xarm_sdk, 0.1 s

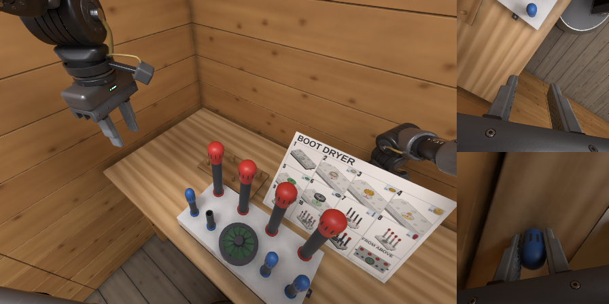R 616 -432 26, 0 0 -100, -99 -11 0, 27. L 410 270 420, 0 0 -100, -99 16 0, 40. Base. Camera 130 11 694, 68 10 -73, 14 -99 0
right.set_servo_cartesian([616.0, -431.7, 26.4, 179.9, 0.0, -83.8])
right.set_gripper_position(209)
left.set_servo_cartesian([410.2, 269.8, 420.0, 179.9, -0.1, -99.3])
left.set_gripper_position(306)
base.move(0.0, 0.0, 0.0)

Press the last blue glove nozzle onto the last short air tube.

right.set_servo_cartesian([615.8, -432.2, 26.3, 179.9, -0.1, -83.8])
right.set_gripper_position(0)
left.set_servo_cartesian([410.0, 269.8, 420.1, 179.9, -0.1, -99.3])
